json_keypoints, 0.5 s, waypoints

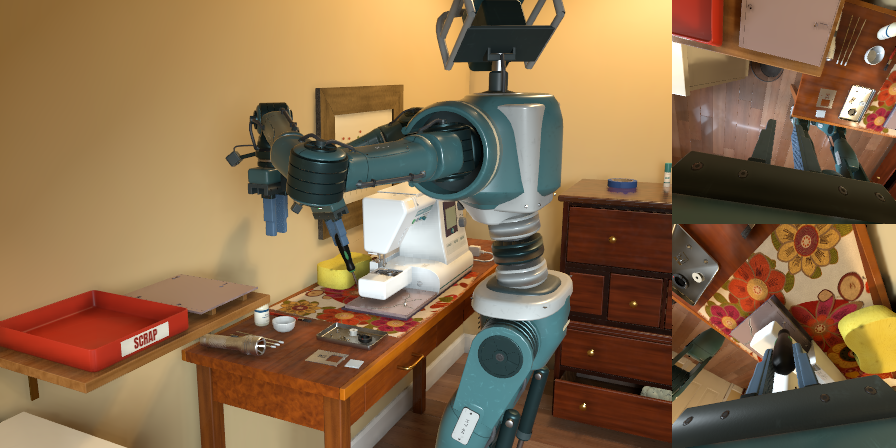R 507 -184 945, -27 -18 -95, 88 -45 -17, 25. L 357 328 1098, 0 0 -100, -1 -100 0, 23. Base. Camera -393 1389 1382, 49 -85 -21, -87 -50 -2
{"right": {"points": [539.7, -162.7, 1058.5, 487.2, -173.7, 948.8, 526.9, -194.2, 941.2]}, "left": {"points": [356.3, 328.3, 1218.0, 356.5, 306.8, 1098.0, 356.8, 350.1, 1098.0]}, "base": [0.0, 0.0, 0.000]}

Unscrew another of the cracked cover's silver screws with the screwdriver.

{"right": {"points": [538.4, -163.2, 1056.7, 498.4, -190.1, 946.3, 513.6, -178.4, 939.8]}, "left": {"points": [356.3, 328.1, 1218.0, 356.5, 306.6, 1098.0, 356.8, 349.9, 1098.0]}}
